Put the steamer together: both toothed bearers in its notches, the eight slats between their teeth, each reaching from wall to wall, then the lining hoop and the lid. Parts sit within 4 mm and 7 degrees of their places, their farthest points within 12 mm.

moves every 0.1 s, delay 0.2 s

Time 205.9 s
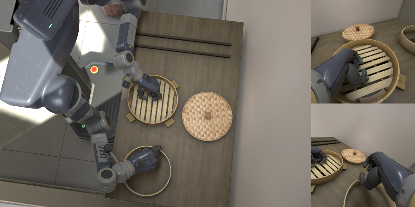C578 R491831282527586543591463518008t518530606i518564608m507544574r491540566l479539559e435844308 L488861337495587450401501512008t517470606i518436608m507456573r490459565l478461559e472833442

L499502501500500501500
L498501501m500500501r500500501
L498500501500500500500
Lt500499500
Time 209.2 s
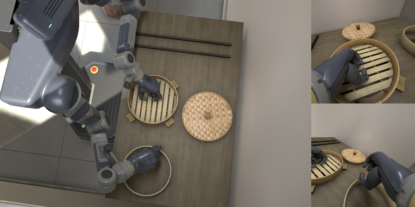C578 R491831282527586543591463518008t518530606i518564608m507544574r491540566l479539559e435844308 L488861337493586450401498510004t518467606i518440607m507456574r490459566l478461560e471834441

Lt499503501i500504501
Lt499502500i500504501
Li500504501
Li500504501
Li500504500
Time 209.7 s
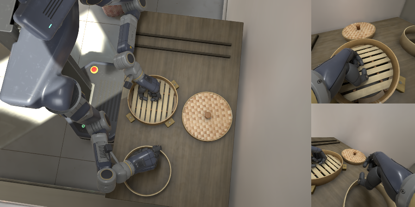C578 R491831282527586543591463518008t518530606i518564608m507544574r491540566l479539559e435844308 L489861337493586450400498510004t518469606i519445607m507456574r490459566l478461560e471834441

Lt500497499i500501499m500500499r500500499l501500499
Lm500500497r500500497l501500498
Lt500497499l501500497
Li500501501m500500497r500500497
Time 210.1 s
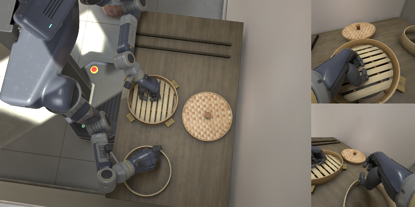C578 R491831282527586543591463518008t518530606i518564608m507544574r491540566l479539559e435844308 L488861337493586450401498510001t518468606i519447606m507456573r490459565l479461559e471834441

Li500501501m500500497r500500497l500500498
hold
L499500500
hold
L499500501t500498500i500500501m500500499r500499499l500499499
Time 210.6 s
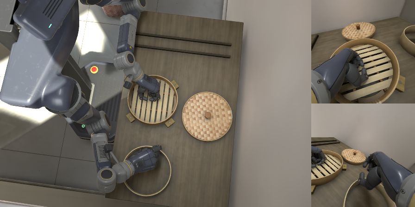C578 R491831282527586543591463518008t518530606i518564608m507544574r491540566l479539559e435844308 L488861337493586450401498510000t518467606i519448606m507456569r490460562l479460556e471834441

L499500501
hold
Lt499498499i500501500
Li500502500
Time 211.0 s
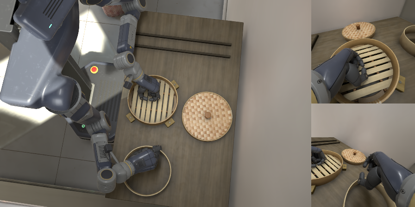C578 R491831282527586543591463518008t518530606i518564608m507544574r491540566l479539559e435844308 L488861337493587450401498510000t518465606i519448607m507456568r490459561l478460555e471834441

hold
Lt500498500
Lt500500501i500499500m499500501
Lt500503501i499493501m499500502r500500502l500501502
Lt500507501i498487501m500501504r499500503l501502503
Lt500508502i498486501m500501504r499499503l500501504
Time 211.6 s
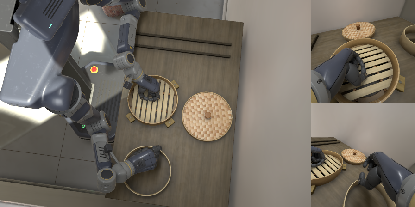C578 R491831282527586543591463518008t518530606i518564608m507544574r491540566l479539559e435844308 L488861337493587450401498510000t518465606i519446607m506456569r490459562l478460556e471834441

Lt500508502i498488500m500501503r500500502
Lt500505501i499492501m500500502r500500502
Lt499504500i499494500m500499502
Li499495501r500501501
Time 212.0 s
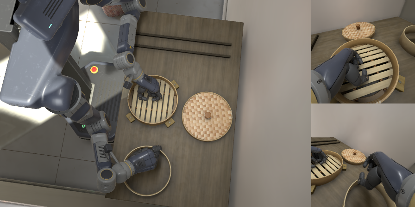C578 R491831282527586543591463518008t518530606i518564608m507544574r491540566l479539559e435844308 L488861337493587450401498510011t518472607i518434607m506457573r490459565l478461559e471834441

Lr500501501
Ll501500500
L501500501t499500500i499497502
hold
Lt499499500i499498502
L501499501
L500497501t500499500i499498502
L500492500
